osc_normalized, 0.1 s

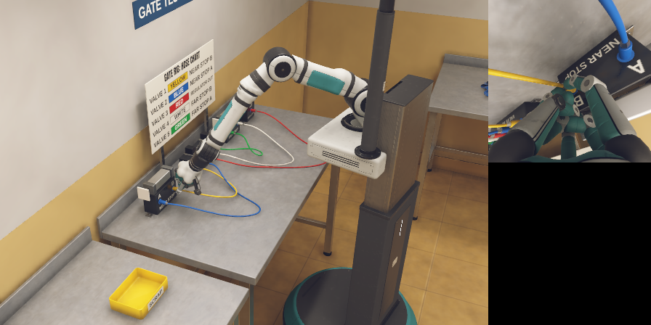R 599 447 915, 59 9 -80, 79 11 60, 25, tips 0 26 105, 10 -16 145, -16 -19 77, 4 -11 123, -8 -14 145. Base. Camera -713 1765 2131, 51 -69 -52, -80 -60 0

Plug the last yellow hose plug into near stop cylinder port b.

[-0.011, -0.001, -0.005, 0.000, 0.000, 0.000, 0.60, 0.000, 0.000, 0.000, 0.000, 0.000, 0.000, 0.000, 0.000, 0.000, 0.000, 0.000, 0.000, 0.000, 0.000, 0.000, 0.000, 0.000, 0.000]
